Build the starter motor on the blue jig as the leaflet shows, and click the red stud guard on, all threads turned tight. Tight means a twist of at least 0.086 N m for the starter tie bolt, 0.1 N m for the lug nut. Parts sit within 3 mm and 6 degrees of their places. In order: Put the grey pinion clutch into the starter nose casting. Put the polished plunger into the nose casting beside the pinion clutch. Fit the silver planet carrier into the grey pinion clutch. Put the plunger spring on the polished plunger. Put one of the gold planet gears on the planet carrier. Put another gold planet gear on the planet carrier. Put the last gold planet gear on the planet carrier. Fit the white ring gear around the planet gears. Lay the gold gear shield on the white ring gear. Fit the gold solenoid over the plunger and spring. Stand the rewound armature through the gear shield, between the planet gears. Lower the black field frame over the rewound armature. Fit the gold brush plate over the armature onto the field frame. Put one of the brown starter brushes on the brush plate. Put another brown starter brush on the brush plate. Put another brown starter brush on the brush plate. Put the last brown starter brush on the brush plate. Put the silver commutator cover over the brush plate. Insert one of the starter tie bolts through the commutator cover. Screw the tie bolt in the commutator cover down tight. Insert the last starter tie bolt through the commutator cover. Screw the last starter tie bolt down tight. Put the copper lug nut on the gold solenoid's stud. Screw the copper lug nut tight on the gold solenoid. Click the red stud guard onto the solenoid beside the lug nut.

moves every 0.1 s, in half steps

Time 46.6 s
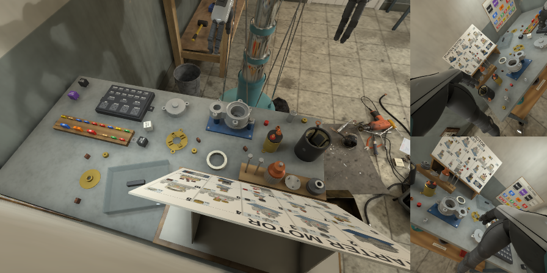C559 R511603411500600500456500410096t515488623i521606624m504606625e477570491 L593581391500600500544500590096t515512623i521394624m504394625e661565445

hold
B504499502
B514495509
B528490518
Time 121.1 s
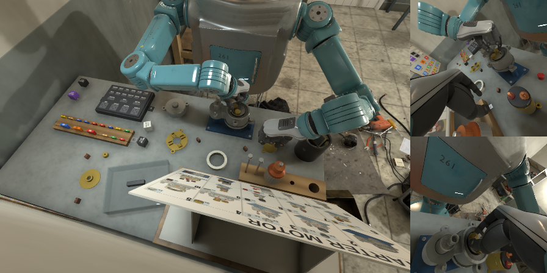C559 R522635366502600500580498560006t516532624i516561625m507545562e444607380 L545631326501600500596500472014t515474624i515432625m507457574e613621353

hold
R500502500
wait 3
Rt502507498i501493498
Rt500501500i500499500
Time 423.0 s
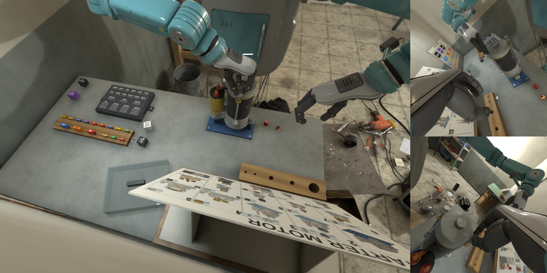C559 R521602352511599498598489482000t509537623i517556625m507544564e434556395 L563599325500600500600500498036t515479624i524428625m506428625e637562371

hold
Rt513533483m500501499
hold
hold
Rt514533483
hold
hold
hold
Rt515533483
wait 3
Rt515534483i506469483
hold
Rt516534483
hold
hold
Rt509518493i502483493
Rt499500500i500499500
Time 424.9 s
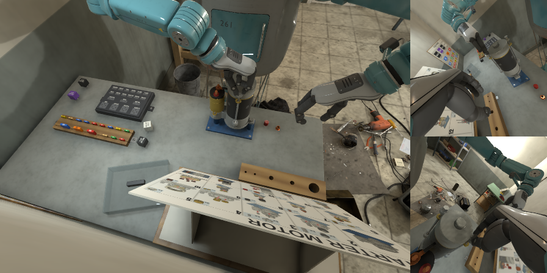C559 R521602352511599498598489482000t510536624i516557625m507545563e434556395 L563599325500600500600500498036t515479624i524428625m506428625e637562371

Rt500499500i500501500
Rt501499500i501501500
Rt501499500i500502500
Rt501498500i500502500
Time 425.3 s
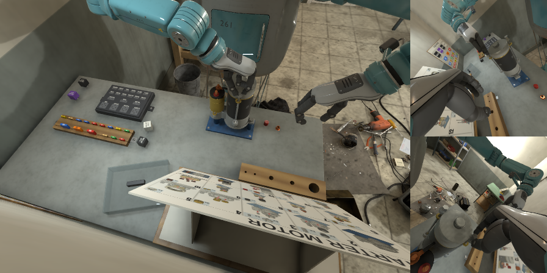C559 R521602351511599498598489482003t510534624i517560626m507545563e434556395 L563599325500600500600500498036t515479624i524428625m506428625e637562371

Rt502494500i499506499m500499504
Rt503495500i498506499
Rt504497501i499503500m500499508
Rm500500505
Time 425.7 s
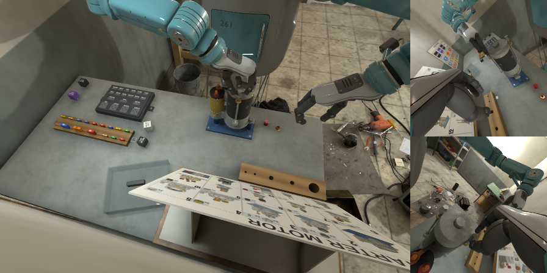C559 R521602351511599498598489482010t514529624i515565625m507544569e434556395 L563599325500600500600500498036t515479624i524428625m506428625e637562371

R500498500501500506500t502500500m499501504
R503496501503500514500t501500500m499500502
R503496501504500516500m500500502
Rm500500502
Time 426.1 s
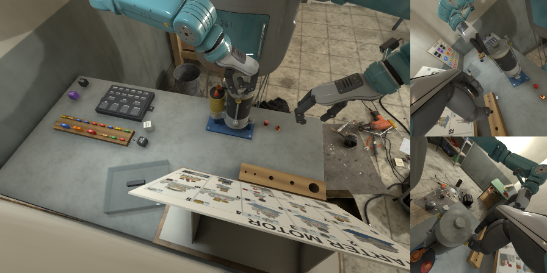C559 R521602351502600500598498482010t515529624i515565625m506544572e437553394 L563599325500600500600500498036t515479624i524428625m506428625e637562371

Rm500500502
hold
Rm500500501
Rm500500501
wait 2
Li500498500
Lt500508502i499490502m499509495
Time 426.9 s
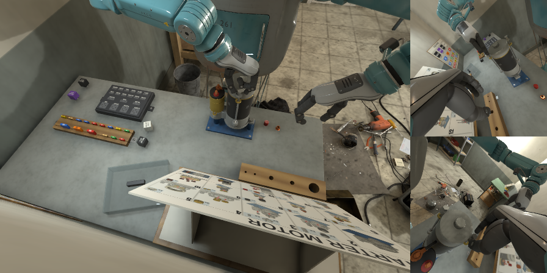C559 R521602352502600500598498482010t515529624i516564625m506544574e437553394 L563599325500600500600500498036t515479624i524427625m506428625e637562371

Lt500520502i496479502m499524477
Lt500528499i494475499m499526462
Lt500525497i493478496m498516462
Lm500507472
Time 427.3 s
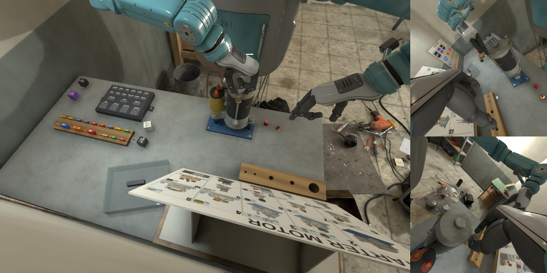C559 R521602352502600500598498482010t515529624i516564625m506544574e437553394 L563599325500600500600500498062t515505625i519401626m505455589e637562371

Li498493498
Li499498499m501501494
hold
Li499500500
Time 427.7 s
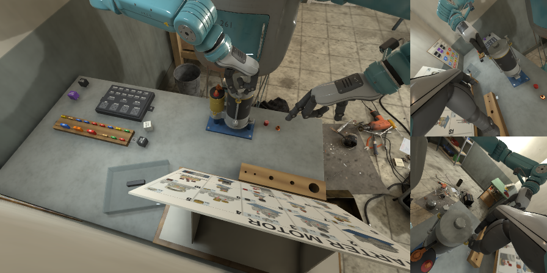C559 R521602352502600500598498482010t515529624i516564625m506544574e437553394 L563599325500600500600500498072t515512623i516394624m506457575e637562371

hold
R500492500 L500510509t500495502i500512502
R500476500 L502526521t500489502
R481460498500504500500 L502548539501498502500t500488501i500511501
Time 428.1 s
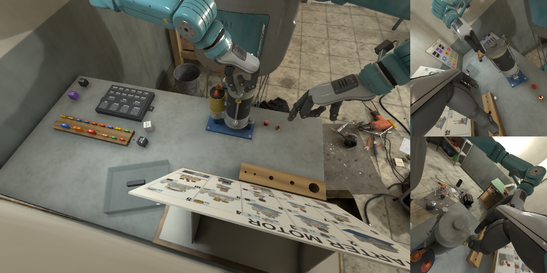C559 R521598352502600500598498482010t515529624i516564625m506544574e437552394 L563603328500600500600500498060t515506624i516405626m506457575e638563372

R447452498501508502500e468474525 L504568556499496503500t500488500i500510500
R411456496501510502500e445480541 L505586572499494503500i500511500
R385470495501512502500e433494550 L505600580501494502500i500511500
R374488494501512502500e430508556 L504608583502494504500t500498498i500511500
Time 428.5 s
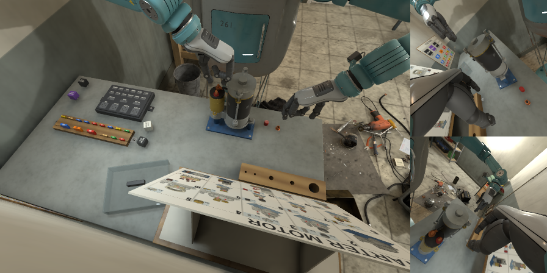C559 R501591351501600500597499474010t515529624i516564625m506544574e427549402 L564621343499600500600501502043t515496625i515418626m506457575e647568380

R368504493501512502500e432516557 L504614583t500492500i500511500
R377516493501512502500e442520554 L504608574499496503500t500488500i500512500
R394526495501512502500e452524547 L505596563499496503500t500488500i500506500
R422534497499508503500e467524532 L503578546499496503500t500490500i500505500
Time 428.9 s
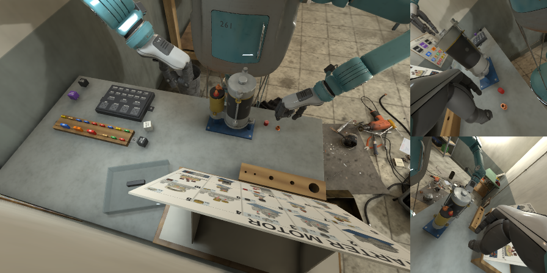C559 R478594350501600500594499466010t515529624i516564625m506544574e415553413 L565643358497600499600503505025t515484624i516430626m506457575e652574387

R453538497501506502500e480522519 L503562528501496502500t500490500
R479528497501504502500e491510509 L502540513t500498500i500507499m500500499
R493514499 Lt501485497i502518495m500500497
R498504501 Lt500497500i500499500m500499500
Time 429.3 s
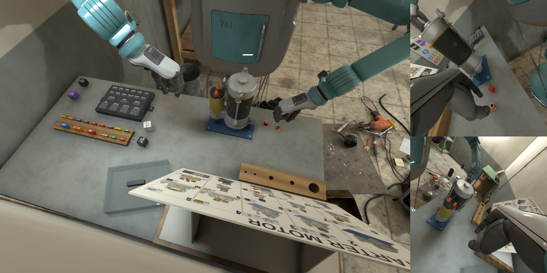C559 R473599349500600500593500464010t515529624i516564625m506544574e412556415 L565650360496600500600504507014t516476624i516438624m506457573e652576387

Lm500500501
hold
L500502500500502500500i499496500
L500508500500508500500
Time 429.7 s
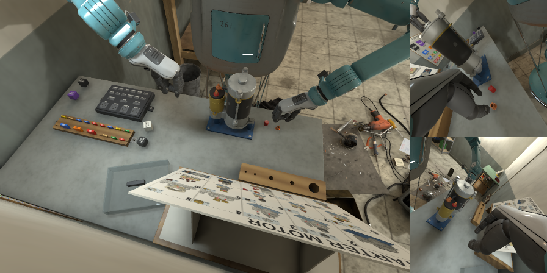C559 R473599349500600500593500464010t515529624i516564625m506544574e412556415 L565650360496600500600504506015t515475625i516432625m506457574e652576387

L498516501500514500500
L498528501500518500500
L500536500500520500500t500497500i500501500
L500538500500514500500t500495499i500502500
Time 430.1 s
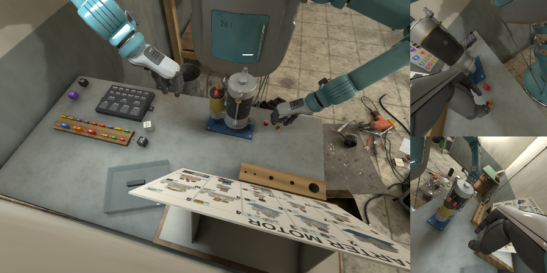C559 R473599349500600500593500464010t515529624i516564625m506544574e412555415 L565656360496600500600504493014t515474625i515432625m506457574e649578384

L500534500t500487497i501510498m500500497
L500528500t500499500i500500501m500499500
L500520500t501494499i501506499m500500499
Lt500506501i499497501m500500502
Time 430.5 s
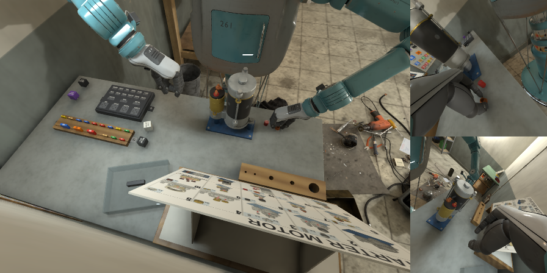C559 R473599349500600500593500464010t515529624i516564625m506544574e412555415 L565661360496600500600504492006t516468624i516436625m506456573e648581383

Lm500500501
Lt499506501
Lt500504501
Lt500503501
Lt500496501i501505500
Lt500495500
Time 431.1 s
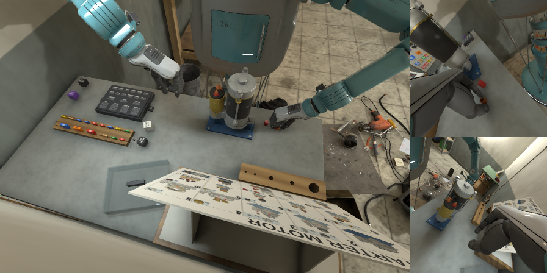C559 R473599349500600500593500464010t515529624i516564625m506544574e412555415 L565661360496600500600504492010t515471625i515435626m506456574e648581383

Lt500495500i501505500
Lt500494500i500505500
Lt500495500i500505500
Lt500494500i500505500
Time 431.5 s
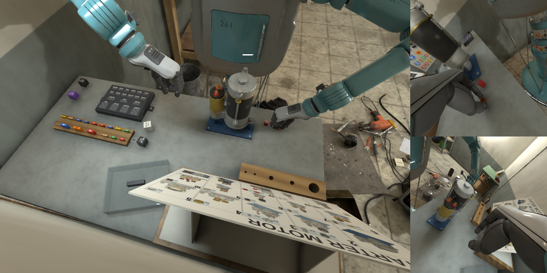C559 R473599349500600500593500464010t515529624i516564625m506544574e412555415 L565661360496600500600504492003t515467625i516441626m506456574e648581383

Lt500495498i500504498
Lt501489496i502509496m500500497
Lt501484494i502515494
Lt501483494i502515494m500500497
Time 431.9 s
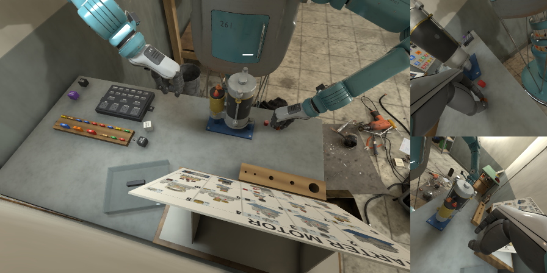C559 R473599349500600500593500464010t515529624i516564625m506544574e412556415 L565661360496600500600504492001t515465624i516443625m506456572e648581383

L500492500m500500497
L500476500m500500497
L499448498500496500500m500500497
L496420500500490500500m500500497
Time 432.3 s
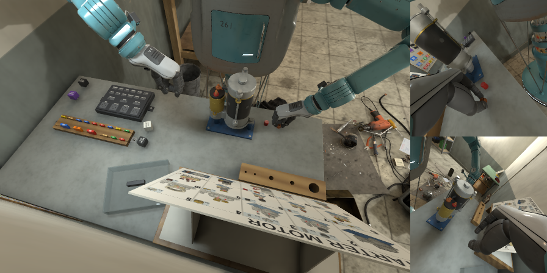C559 R473599349500600500593500464010t515529624i516564625m506544574e412555415 L565658360496600500600504492001t515465624i516443625m506456569e649579384

L492396502500484500500e520460521
L488380504500482500500m500500497
L479372504500482500500
L471372506502482499500t503485495m500500497
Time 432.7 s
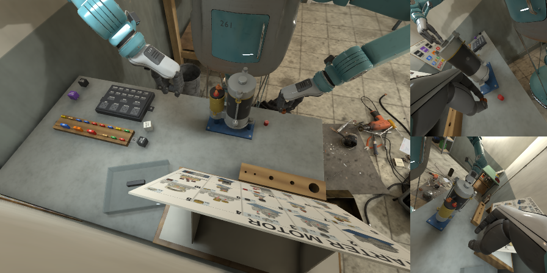C559 R473599349500600500593500464010t515529624i516564625m506544574e412555415 L562632361496600499600504505001t515465624i516443625m507456566e653571388

L463376507503482501500
L455378509501482502500
L443384511500482500500m500499498e468458454
L429392514500482500500e449446439
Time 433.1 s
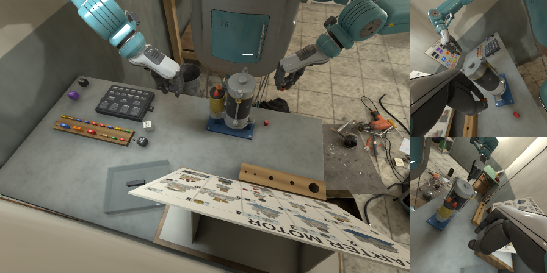C559 R473599349500600500593500464010t515529624i516564625m506544574e412555415 L555609362496600499599504516001t516465624i516443625m507456564e649565383

L414404517501480502500
L402416518501480502500
L391440519501480502500
L379468523500482500500e372438433
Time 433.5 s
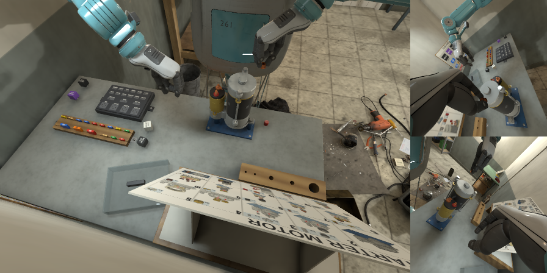C559 R473599349500600500593500464010t515529624i516564625m506544574e412555415 L534589366496600498595504531001t516465624i516443625m507455562e631552367

L379506523500482500500
L387546521501480502500
L412574517501482502500
L443588511501484502500
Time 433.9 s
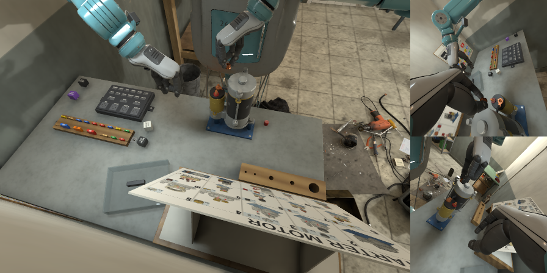C559 R473599349500600500593500464010t515529624i516564625m506544574e412555415 L513594370497600498591503542001t516465624i516443625m507455562e604547357

L470582506499488503500
L488566504499492503500
L496540502500494500500
L500518500
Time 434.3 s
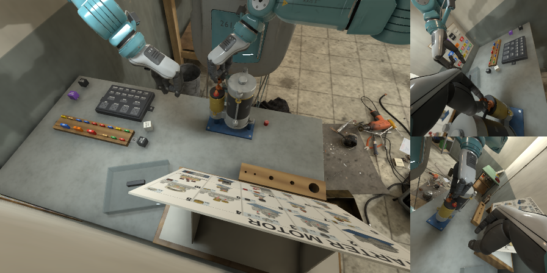C559 R473599349500600500593500464010t515529624i516564625m506544574e412555415 L507609371497600498587504550001t516465624i516443625m507455562e597555354

hold
hold
hold
L500504500
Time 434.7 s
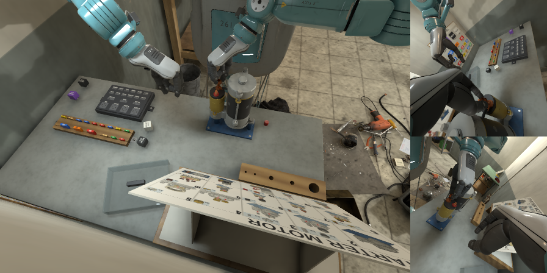C559 R473599349500600500593500464010t515529624i516564625m506544574e412555415 L507610371497600498587504550001t516465624i516443625m507455562e597555354

L498506501e497500499
L498508501e496500500
L498508501e496500500
hold
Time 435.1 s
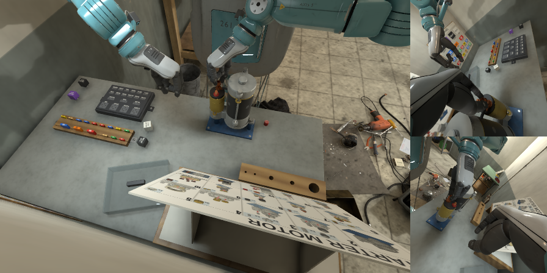C559 R473599349500600500593500464010t515529624i516564625m506544574e412555415 L507612372497600498587504550001t516465624i516443625m507455562e596555354

L501506502
L500506500
L500506500
L500506500t501484495
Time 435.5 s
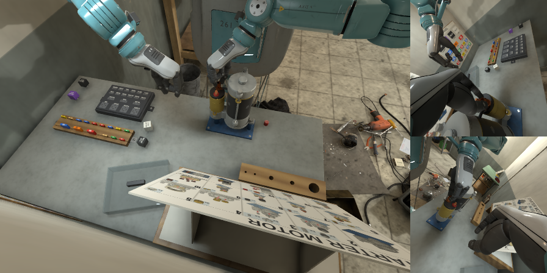C559 R473599349500600500593500464010t515529624i516564625m506544574e412555415 L507613372497600498587504550001t516465624i516443625m507455562e596556354

L500506500
L500506500
L500506500
hold
L500500500
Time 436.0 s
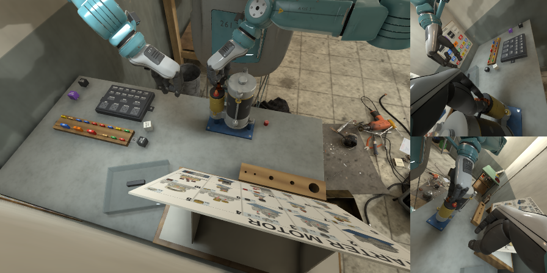C559 R473599349500600500593500464010t515529624i516564625m506544574e412555415 L507613372497600498587504550001t515465624i516443625m507455562e596557354

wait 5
L500500500500502500500
L500500500494512496500t501486495i502513495
L498500501488526490500t501487496i502512496
L497502504485542483500t501488496
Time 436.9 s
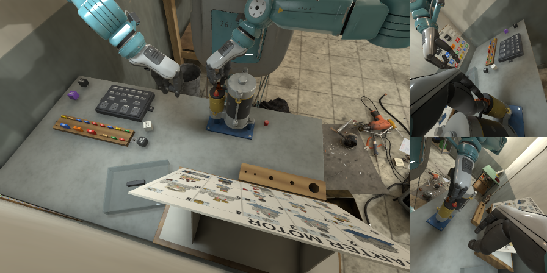C559 R473599349500600500593500464010t515529624i516564625m506544574e412555415 L507613372500600494591503542001t515465624i516442625m507455562e595556354

L497502504482550478500i502511496
L497500504485546479500t501489496
L498500501489536483500t500492497i501508497
L500502500495520489500t500497499i500503499
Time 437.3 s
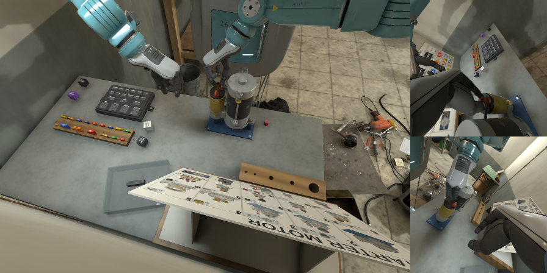C559 R473599349500600500593500464010t515529624i516564625m506544574e412555415 L506613372509598483599493515002t516465624i516442625m507455562e592551355

Lt499500500i500499500
L500500500t499501500i500499500
Lt500502500i500498500
Lt500502500i500498500
Lt500505500i500495500m500500502
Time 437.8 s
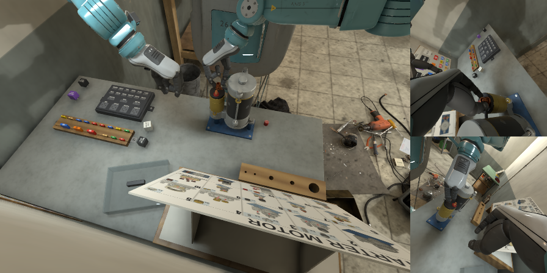C559 R473599349500600500593500464010t515529624i516564625m506544574e412555415 L507613372511597481599490509006t516468625i516439625m507455562e591551355

Li499496500
Lt500502500m500501507
Lm500503506
L500500500500496500500t500499500i500501500m500501507
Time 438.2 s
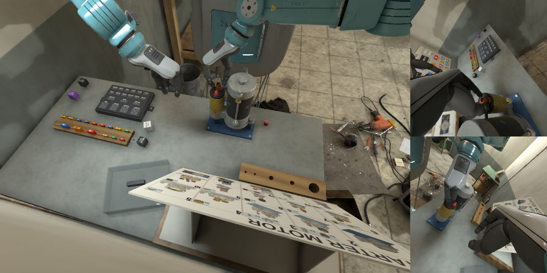C559 R473599349500600500593500464010t515529624i516564625m506544574e412555415 L507613372511597481599490509010t515471625i515435625m507456568e591551355

L500500500496476502500m499499504
L500502500494450505500m499499504e470486502
L500502500490422512500
L498500501486402516500m500500502
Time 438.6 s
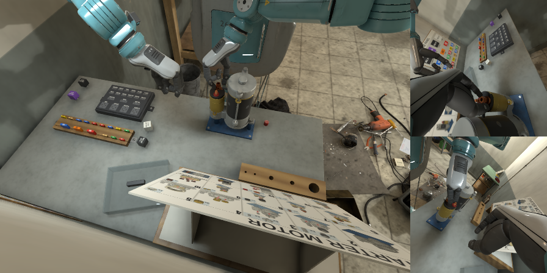C559 R473599349500600500593500464010t515529624i516564625m506544574e412555415 L507614372514597481591495541009t515471625i515436625m506456573e585549355

L498500501481392521500
L498500501481392521500e383500526
L498498501484408517500e399494531
L498498501488432513500e427512524
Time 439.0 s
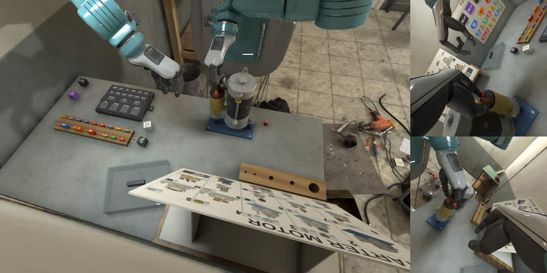C559 R473599349500600500593500464010t515529624i516564625m506544574e412555415 L506614372514597480541512591009t515471625i515436625m506456574e564549359

L501500502493462508500
hold
hold
hold
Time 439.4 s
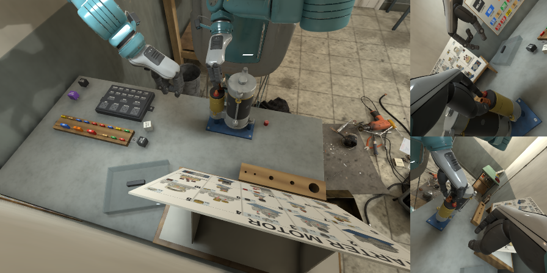C559 R473599349500600500593500464010t515529624i516564625m506544574e412555415 L507613372514597480524517596009t515471625i515436625m506456574e559551360

hold
L500502500501504497500t500495500i501505500e503510496
L498502501501506497500e505518493
L500502500501506497500t499495500i500505500
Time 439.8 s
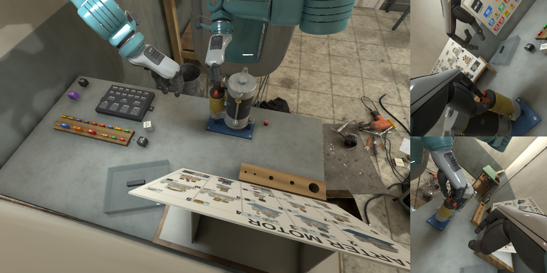C559 R473599349500600500593500464010t515529624i516564625m506544574e412555415 L506614372515597480527516595004t515467625i516440626m506456574e560553360

L500502500501512497500t500495500i500505500
L500502500507542492500t500497499i500503499e538474492
L502500499512576485500t501491497i502509497m500500498
L502500499517602480500t501486495i502514494m500500497
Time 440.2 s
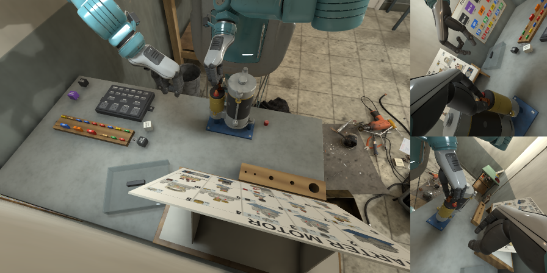C559 R473599349500600500593500464010t515529624i516564625m506544574e412555415 L506614372515597480553509584002t516465625i516441626m506456574e567550358

L502500499519614479500t501485494i503515494m500500497e616492482
L502498499519614479500t501485495i503516494m500500497
L502498499518604482500t500488496i502512496e580492498
L500498500512568489500t499495499i500505499m500501500
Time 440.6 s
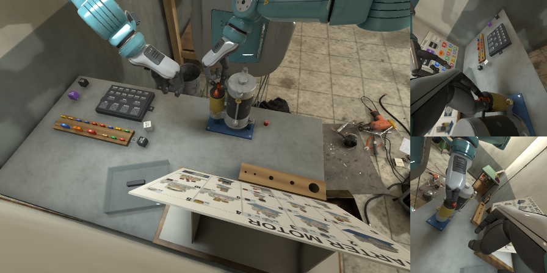C559 R473599349500600500593500464010t515529624i516564625m506544574e412555415 L507614372515597480595492531001t517465624i517442625m506456570e588548355

L500498500505522497500t499500500i499500500m500500502
L500500500496466504500t499501500i500499500e484520495
L500502500487420513500t500502500i500498500
L498502501483392520500t500502500
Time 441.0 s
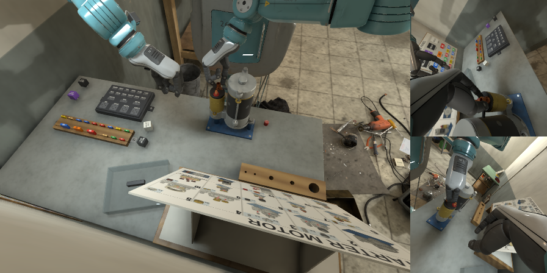C559 R473599349500600500593500464010t515529624i516564625m506544574e412556415 L507614372515597481593493537004t516467625i516439626m506456572e585550355

L498500501480384523500t499498500i500501500m500501502e389494516
L498498501480386523500t499494500e379488530
L500498500481392521500e389514529
L500498500487430513500t501495498i501506498e429532518
